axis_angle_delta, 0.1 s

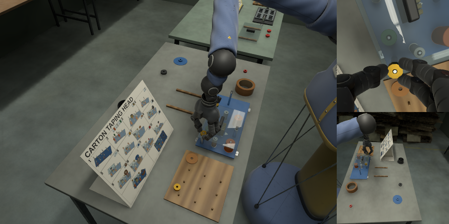R 657 99 98, 0 0 -100, -74 67 0, 15, tips 0 -19 176, 15 19 177, -15 19 177. Base. Camera 760 756 903, 5 -69 -73, -100 -8 0

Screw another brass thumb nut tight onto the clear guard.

position: -0.1 0.0 0.0; rotation: 0.00 0.00 -1.00 22.0; gripper: 0.0; thumb: 0.0 2.1 -1.0; index: 0.0 -1.6 -0.6; middle: 0.0 -1.6 -0.7
base: 0.0 0.0 0.0
